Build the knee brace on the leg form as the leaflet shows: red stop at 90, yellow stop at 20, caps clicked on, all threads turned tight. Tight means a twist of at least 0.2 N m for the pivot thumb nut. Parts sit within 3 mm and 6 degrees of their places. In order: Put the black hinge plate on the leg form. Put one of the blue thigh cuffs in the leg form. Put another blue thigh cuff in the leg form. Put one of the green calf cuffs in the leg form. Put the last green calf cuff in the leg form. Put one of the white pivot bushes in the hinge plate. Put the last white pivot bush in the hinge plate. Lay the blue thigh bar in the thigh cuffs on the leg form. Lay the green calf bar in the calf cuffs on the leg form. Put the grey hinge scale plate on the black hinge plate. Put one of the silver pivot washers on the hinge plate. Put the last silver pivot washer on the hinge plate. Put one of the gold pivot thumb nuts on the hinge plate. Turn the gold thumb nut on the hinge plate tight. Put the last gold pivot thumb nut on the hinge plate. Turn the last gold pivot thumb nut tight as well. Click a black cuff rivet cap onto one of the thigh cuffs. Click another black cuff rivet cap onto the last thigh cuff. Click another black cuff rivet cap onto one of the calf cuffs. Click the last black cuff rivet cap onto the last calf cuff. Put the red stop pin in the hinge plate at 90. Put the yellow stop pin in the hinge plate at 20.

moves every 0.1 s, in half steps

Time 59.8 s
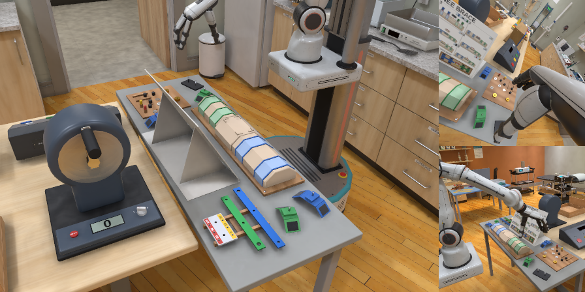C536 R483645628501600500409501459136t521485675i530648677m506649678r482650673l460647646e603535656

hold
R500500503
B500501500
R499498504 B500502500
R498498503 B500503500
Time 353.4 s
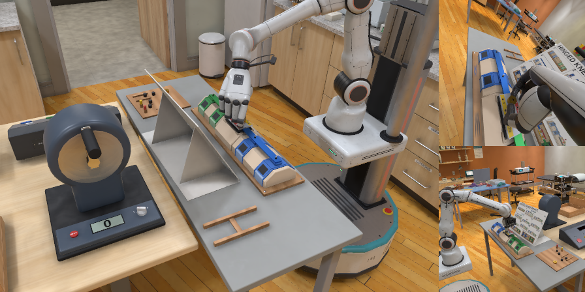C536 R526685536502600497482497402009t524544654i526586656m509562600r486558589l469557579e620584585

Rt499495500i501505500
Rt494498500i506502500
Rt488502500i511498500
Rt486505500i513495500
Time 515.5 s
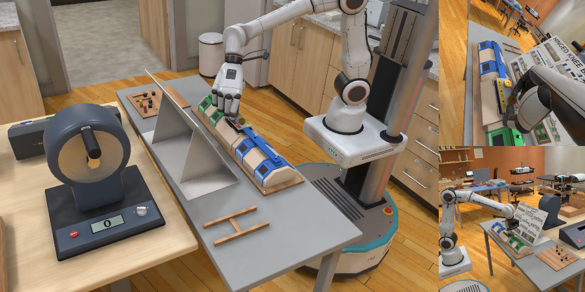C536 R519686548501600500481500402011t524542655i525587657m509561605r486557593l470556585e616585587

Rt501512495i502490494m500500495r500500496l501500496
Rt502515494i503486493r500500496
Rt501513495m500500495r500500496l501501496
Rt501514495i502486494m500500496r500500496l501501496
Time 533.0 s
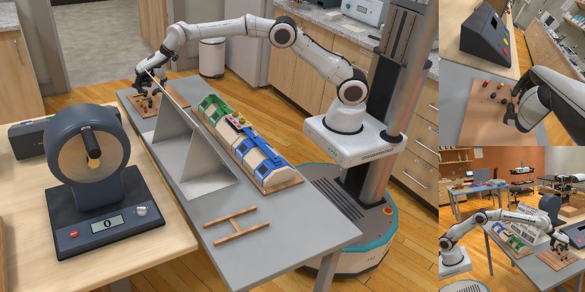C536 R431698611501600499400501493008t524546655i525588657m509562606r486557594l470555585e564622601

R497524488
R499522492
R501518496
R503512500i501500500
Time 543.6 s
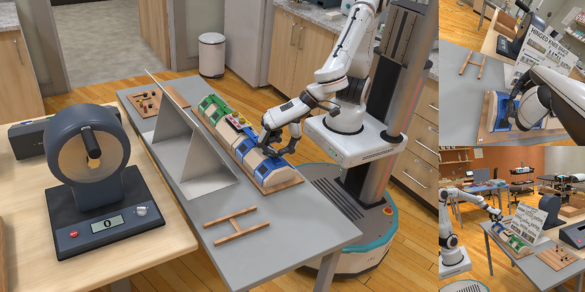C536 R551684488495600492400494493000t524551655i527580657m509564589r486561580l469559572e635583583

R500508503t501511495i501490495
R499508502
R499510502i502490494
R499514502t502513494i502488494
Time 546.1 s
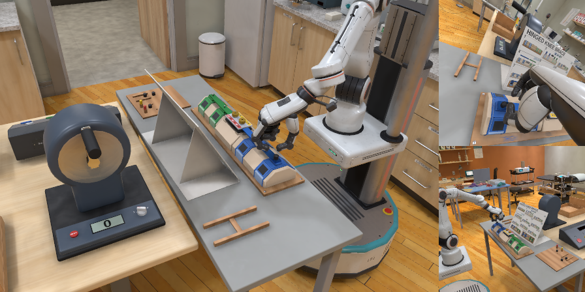C536 R547681492494599491400493493009t524546654i525589657m509562603r486557589l469555582e636583586

R443490570500504500500r500500503
R435494577500506500500r500500503
R430498580501504498500m500500501r500500503l500500501
R431500579501504498500
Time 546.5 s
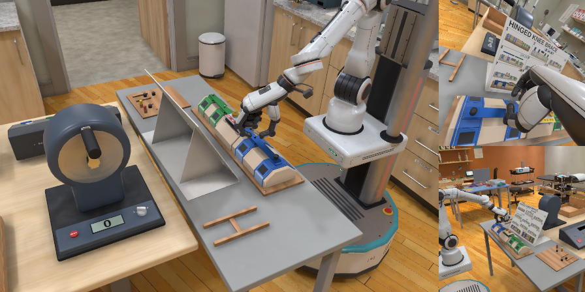C536 R535680506495600491400495495009t524545655i525589657m509562604r486557593l470555584e638583589

R432500581502506501500
R432498581502506501500
R432498581502506501500
R432498581502506501500
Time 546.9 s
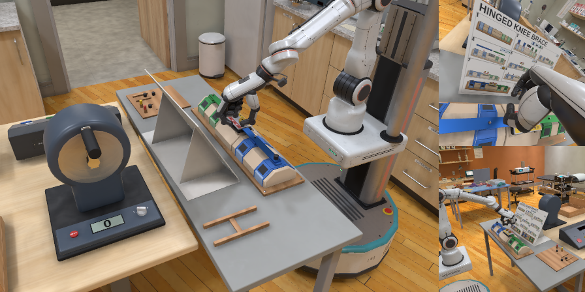C536 R518680525497600492400497499009t524545655i525589657m509562605r486557594l470555585e637583587

R433500583503506500500
R432498584
R432500584503504502500
R432500584503506502500
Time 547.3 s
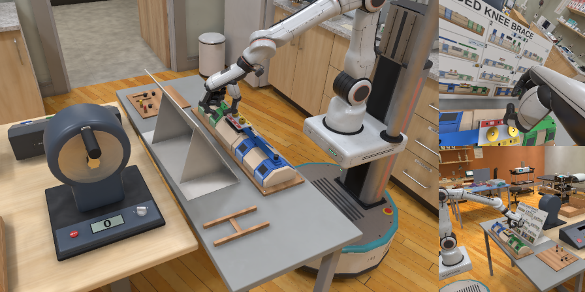C536 R506680541498600492400498501009t524545655i525589657m509562605r486557594l470555585e631583585

R433502583504506501500
R432502584504506501500
R432504584502506501500
R433506583502506501500
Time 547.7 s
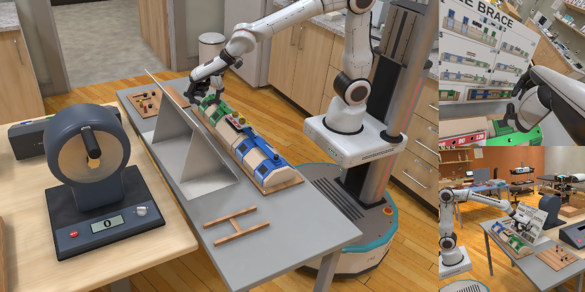C536 R489680561499600494400499505009t524545655i525589657m509562605r486557594l470555585e620584585

R432508581504506501500
R432508581504506501500
R433510583
R435510581502506501500
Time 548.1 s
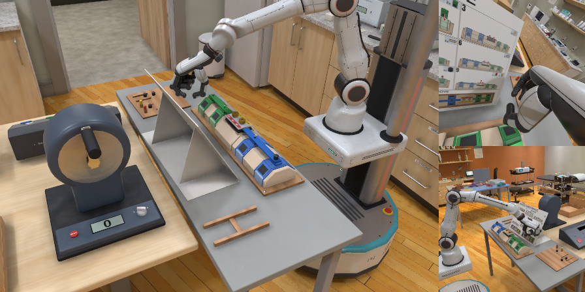C536 R474682579500600495400500508009t524545655i525589657m509562605r486557594l470555585e607588587

R433512583503506502500
R435512581503506502500
R435510581
R434510578502504501500
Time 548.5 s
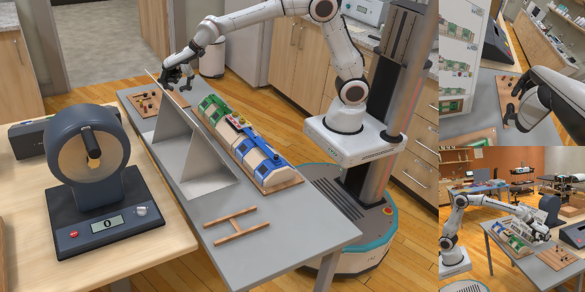C536 R460685597500600496401500512009t524545655i525589657m509562605r486557594l470555585e593595592

R435510577503506500500
R438510573504506501500
R444508568503504502500
R449508562502504501500
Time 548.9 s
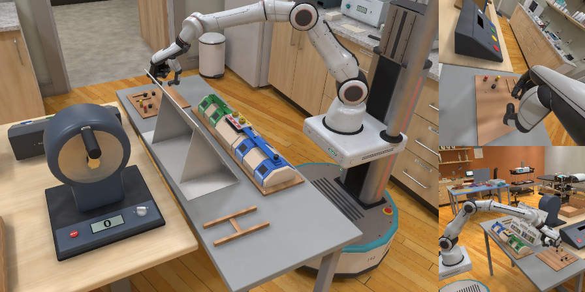C536 R447687612501600498401502515009t524545655i525589657m509562605r486557594l470555585e579605598

R454510553502504501500
R459512547
R465512542503502502500
R470512535503504502500
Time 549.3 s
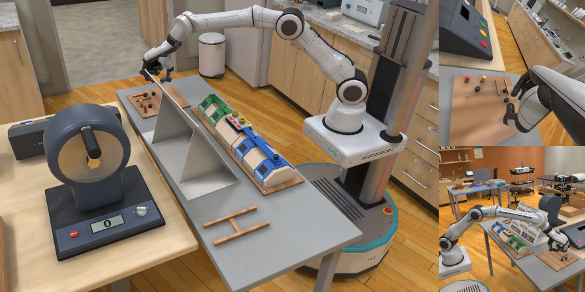C536 R437690625502600498401502517009t524545655i525589657m509562605r486557594l470555585e570616603

R477516528
R483518520
R493518510
R499514502
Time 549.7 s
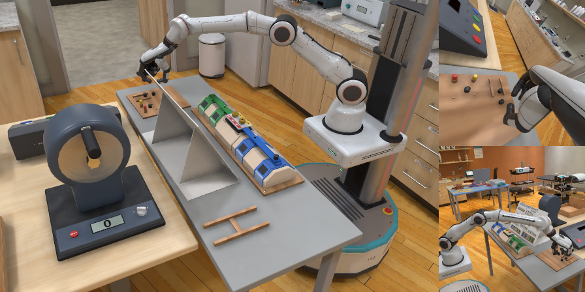C536 R433694630502600499402502518009t524545655i525589657m509562605r486557594l470555585e566622606

R501510498
R501504498
hold
R503498500
hold
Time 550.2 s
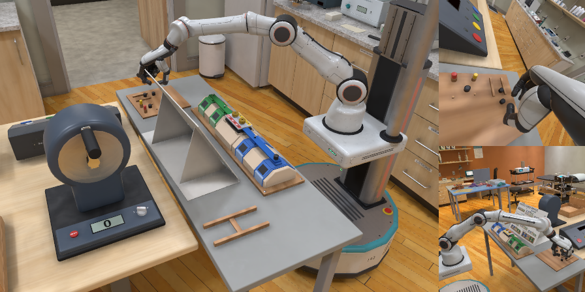C536 R432696630501600499402501518009t524545655i525589657m509562605r486557594l470555585e566622605

hold
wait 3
R503496495
hold
hold
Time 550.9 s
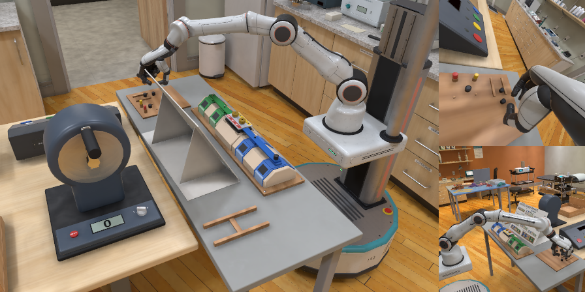C536 R433696629501600499402501518009t524545655i525589657m509562605r486557594l470555585e566621605

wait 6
R497508493
R492520487
R493528485
R497524490
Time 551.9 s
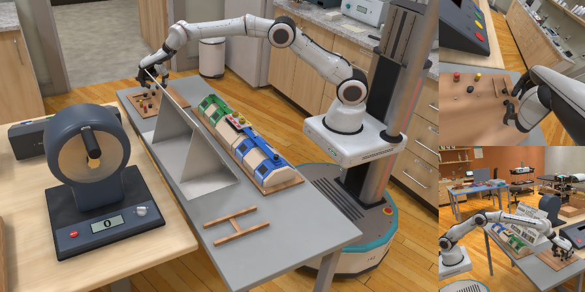C536 R431700627501600499402501518009t524545655i525589657m509562605r486557594l470555585e564623605

R501520496
R501518498
R501512498
R501506498
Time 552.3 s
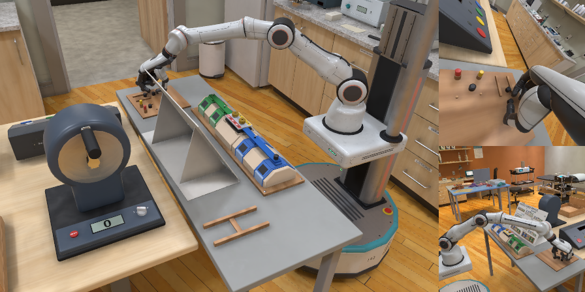C536 R431705627501600499402501518009t524545655i525589657m509562605r486557594l470555585e564624604

hold
R502498501
Rt500503500i500497500
R503498500t500505500i500495500
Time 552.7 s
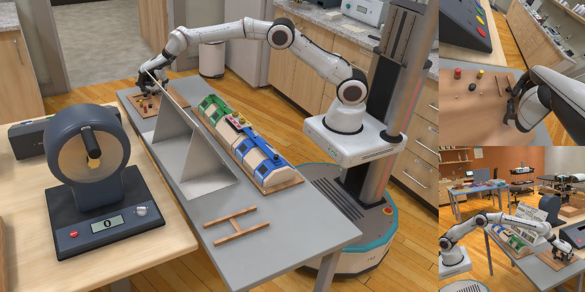C536 R431705627501600499402501518008t524546655i525588657m509562605r486557594l470555585e564625605

hold
Rt500503500i501495500
Rt500503500i501495500
Ri500495500
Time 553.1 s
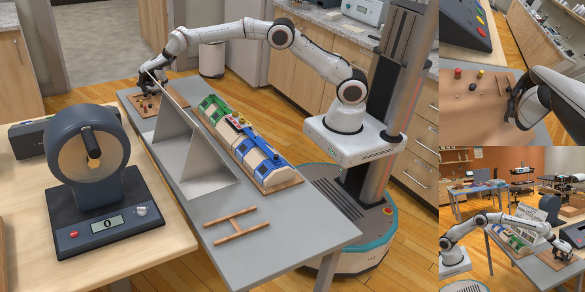C536 R431705627501600499402501518001t524550655i526582657m509562605r486557594l470555585e564625604

Rt500500499i500499499
Rt501502497i501497497m500500498r500500498l500500498
Rm500500496r500500496l501500496
R503492500t500504499i500496499m500500495r500500496
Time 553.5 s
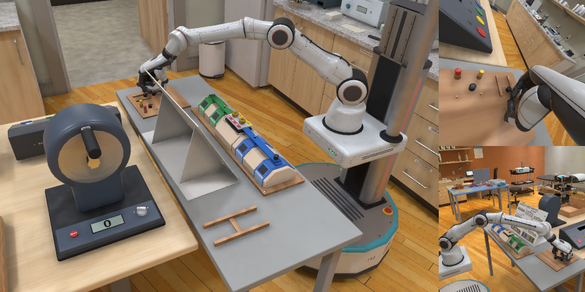C536 R431705627501600499402501518000t525550654i526581656m509562603r486557592l470555583e564625604

R503484500m500500495r500500496l501501496
R501476498t500504499m500500496r500500496l501501496
R501478498i501497499m500500496r500500496
R503486500m500500496r499501496l500501497
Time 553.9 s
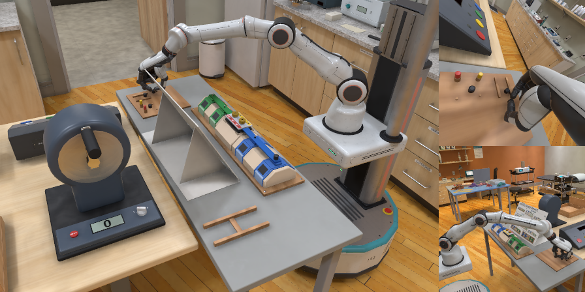C536 R431702627501600499402501518000t524551655i526581657m509562597r487557586l471556578e564624604

Rm500501496
Ri500497498r499502498l500501498
hold
hold
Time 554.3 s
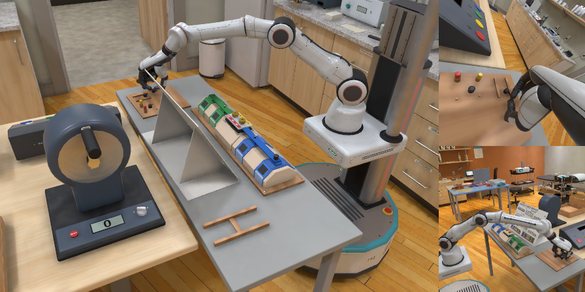C536 R431701627501600499402501518000t524551655i526581657m509563593r486558584l470558576e564624604

R501474498
R506452495
R521436481r500501499
R536438464t501503499
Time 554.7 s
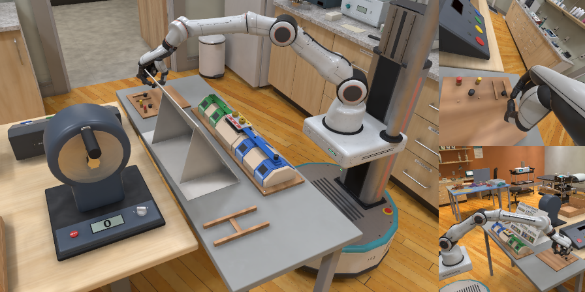C536 R432693625501600499402501518000t524551655i526581657m509563593r486559583l469558575e567620603

R552446444r500501499
R567462430500500500500t501504498i501496498m500500498r500501498l500501499
R576474424t500505498i501495498l500501498
R578478423t500506497i501494497m500500498r499501498
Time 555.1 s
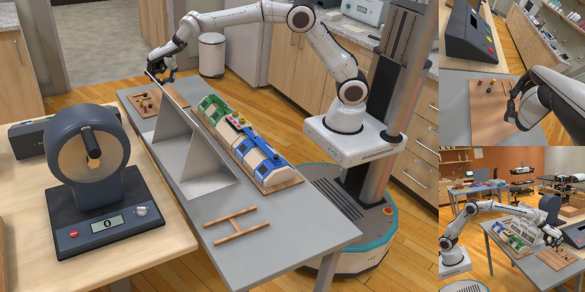C536 R445685612499600499402500519000t525551655i526581657m509563591r486560581l469559574e581604596

R578482423m500500498r499501498
R578484423498500499500t501507497i501493497l500501499
R579484421r500501499
R579484421t501508497
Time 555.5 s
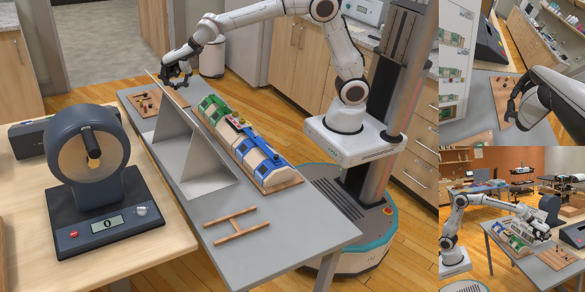C536 R462681595498600499402498519000t524551655i526580657m510563589r485561580l468560573e597592590

R577486420m500501500
R577486420
R577488420
R577490420
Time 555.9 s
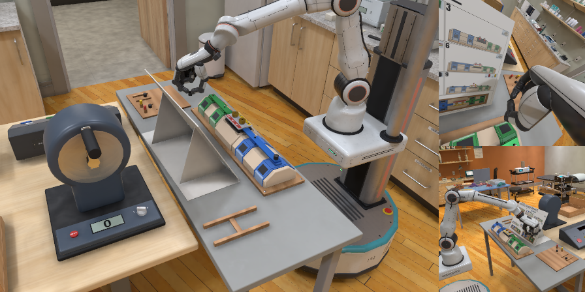C536 R478678578498600499402498519000t524551655i526581657m510564589r486561580l468560572e612586586

R577492420
R577492420498498499500
R578496418
R577498420
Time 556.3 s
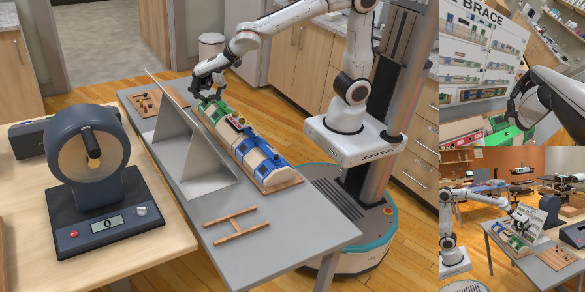C536 R493677563497600499402497518000t524551655i526581657m510564589r486561580l468560572e626583585

R577500420498500496500
R577500420
R574500420
R573500422
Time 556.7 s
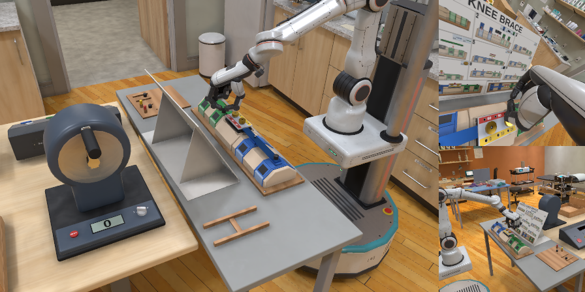C536 R511677543497600499402497519000t524551655i526581657m510564589r486561580l468560572e635583587

R570500427
R562500434
R558502440
R551502446
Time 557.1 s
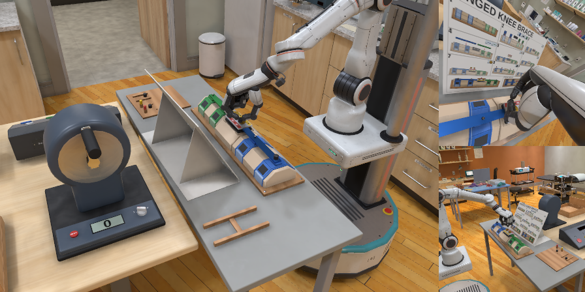C536 R525677529497600499402497519000t524551655i526581657m510564589r486561580l468560572e638583589

R544502453i502492496
R539502459
R532506466
R527508473
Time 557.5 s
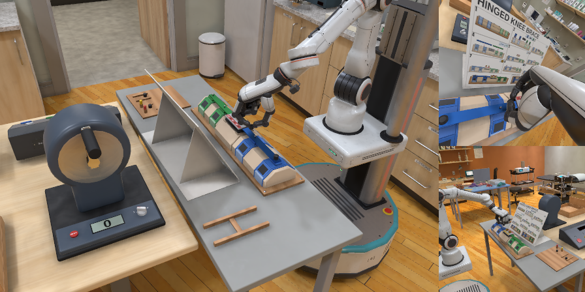C536 R534678520497600499402498519000t525551655i526580657m510564589r486561580l468560572e638583589

R520510480
R511510488
R505510496498500499500
R503508500t500507497i500493496
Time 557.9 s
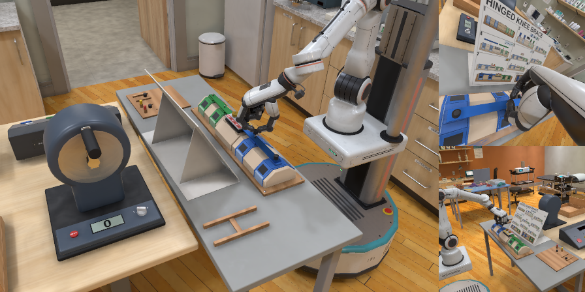C536 R537680516498600499402498519000t525551655i526580657m510564589r486561580l468560572e638583588

Rt500504498i500496497
Ri501496498m500499501l501499501
Rm500499502r500500501
Rr500499502l501499502
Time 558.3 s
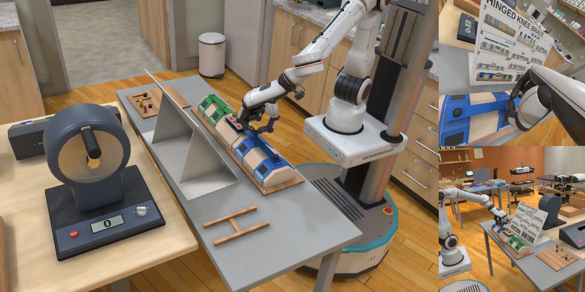C536 R537681516498600498402498519000t524551655i526580657m510563590r486561580l469559573e638583588

Ri500496498m500500502
hold
hold
hold
R499500502
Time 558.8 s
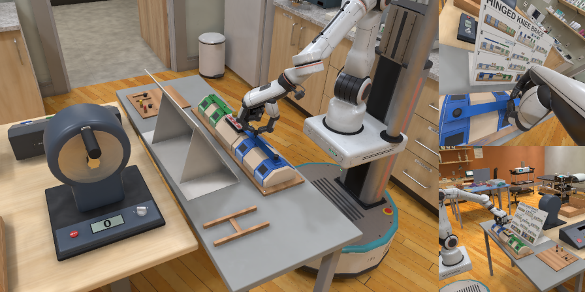C536 R537681516498600498402498519000t524551655i526581657m510563592r486560582l469559574e638583588

R498500503
hold
R500500503
R500500503
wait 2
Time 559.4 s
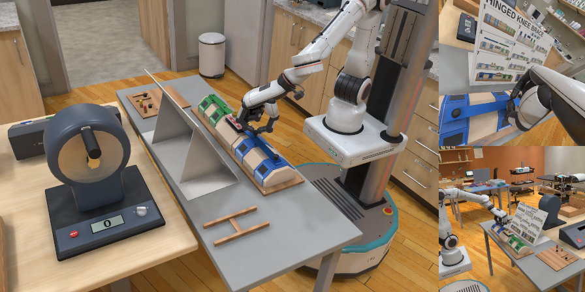C536 R536681517498600498402498519000t524551655i526581657m510563592r486560582l469559574e638583588

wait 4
R499502502
R499504502
R499506502
R500506503
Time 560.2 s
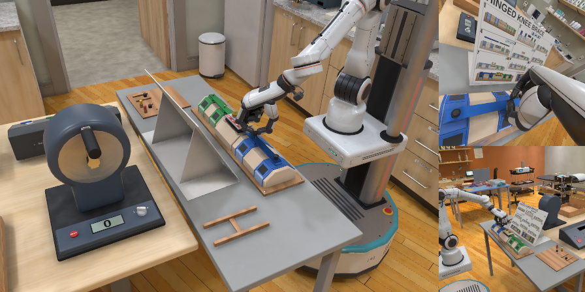C536 R536682517498600498402499519000t524551655i526581657m510563592r486560582l469559574e637583588

R500506503
R500506503
hold
hold
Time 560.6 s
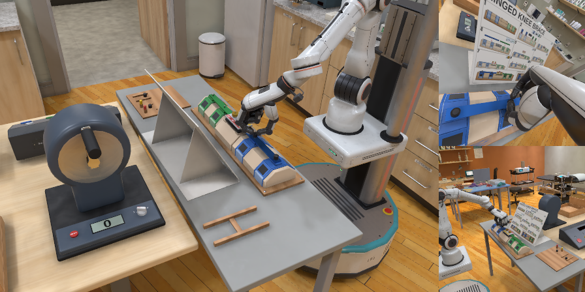C536 R536683517498600498402499519000t524550655i526580657m510563592r486560582l469559574e637583587

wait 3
R500504500502500501500t500506497i501494497
R500506500m500500498r500501499l501500499
R499508502r500501498
R500508503m500500498l500501498
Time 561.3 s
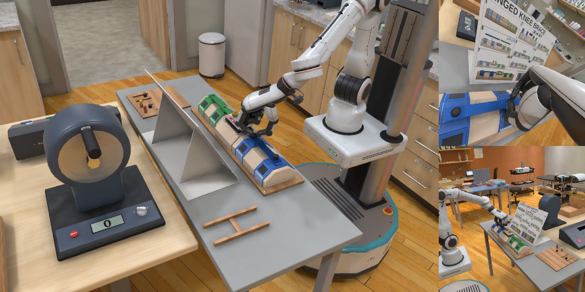C536 R536685517498600499402498519000t524550655i526580657m510563591r486561581l469559574e636583587

R500510503
R500512503t501508497i502492496
R500516503500500500500t501510497i502491496m500501499
R500516503t501511496i502490495r500501499
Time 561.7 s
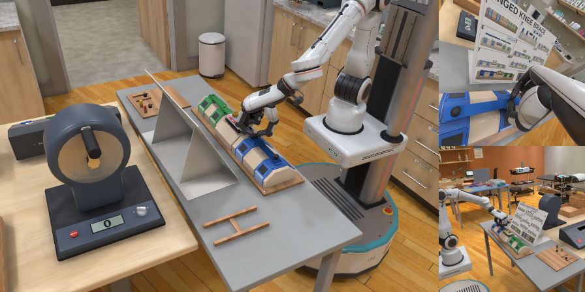C536 R536685517497600499402497518001t524550654i526580656m510564590r486561580l469560572e636582587

Rt501512496i502489494
R499516502t501513495i502488493
Rt501514495i502487493
Rt502514495
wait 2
R500510503
R500504503t502511496i502490495
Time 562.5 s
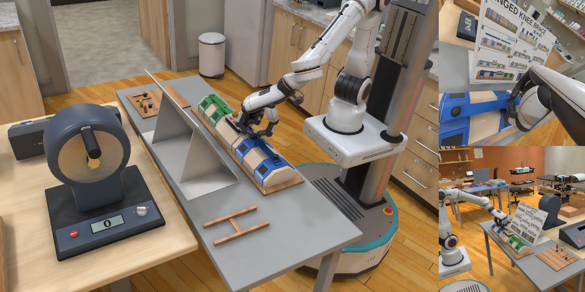C536 R536685517497600498402497518001t524550654i526580656m510564589r486561579l469560572e636583587

Rt501504499i501496499
R499504502t500499500i500501500
Rt500498500
Rt500497500i500503500
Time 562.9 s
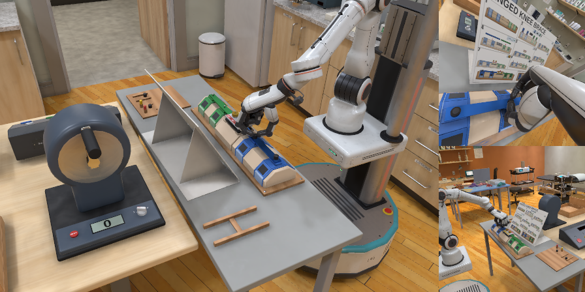C536 R536685517497600499402498518002t524549654i526581656m510564589r486561579l469560572e636583587

Rt500497500i499503500
hold
hold
R500494503t500499501i499503500m500498507r500500504l500499502
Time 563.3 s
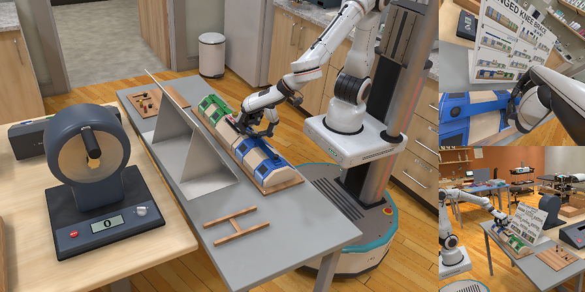C536 R536686517497600499402498519006t524546653i525584656m510564589r486561579l469560572e636583586

R498476506i499504500m499499508r500496508l501497507
R492460511m499500508r500498505l501498505
R472458529m500500504r500498508l501498507
R451470548m500500503r500499507l501499506
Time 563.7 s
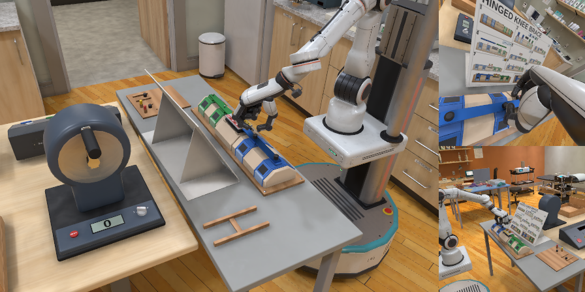C536 R533679520497600499402498519009t524545655i525588657m509563598r486558587l469556579e638583588

R433486563500502500500m500500503l501499505
R424498571500504500500m500500503
R421506576m500500503r500500501l500500501
R421510576500502500500m500500503
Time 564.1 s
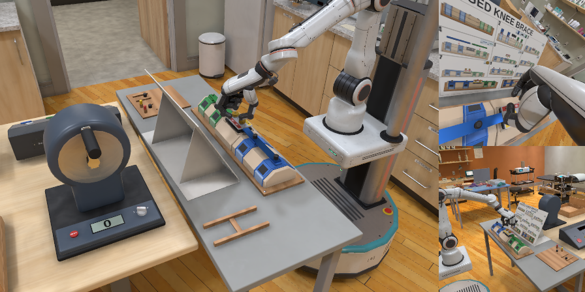C536 R518678534499600499402499520008t524545655i525588657m509562602r486557593l470555584e635583586

R421510576499504502500m500500503
R421510576500504503500
R420508578500504503500m500500502
R420508578500504503500
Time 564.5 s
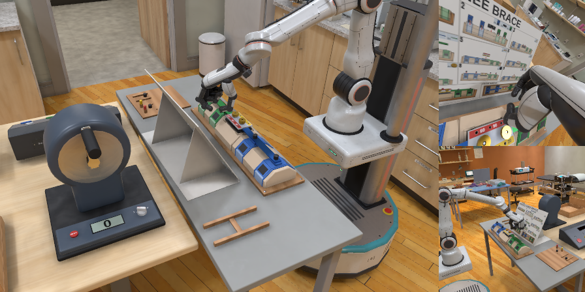C536 R500680551500600498402501522008t524545655i525588657m509562605r486558593l469556584e626583584

R422508577
R421510579503504502500
R421510579
R422510577500504503500
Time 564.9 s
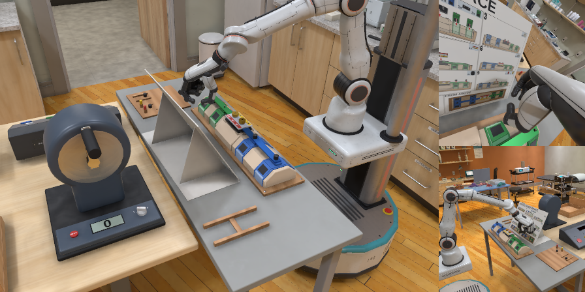C536 R483683567501600498403501524008t524545655i525588657m509562605r486558593l469556584e613586583

R422508577500504503500
R421508579
R421508579502504504500
R422508577
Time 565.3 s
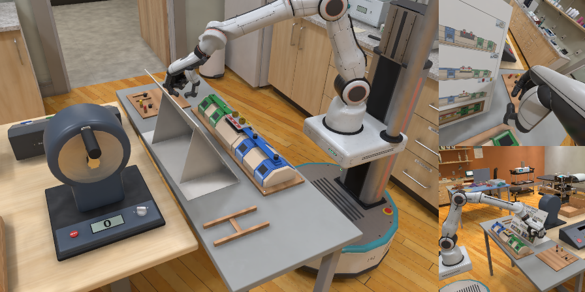C536 R466685584501600498403502526008t524545655i525588657m509562605r486558593l469556584e598592586

R424508576500504503500
R422508577502504501500
R424510576
R425508574500504503500
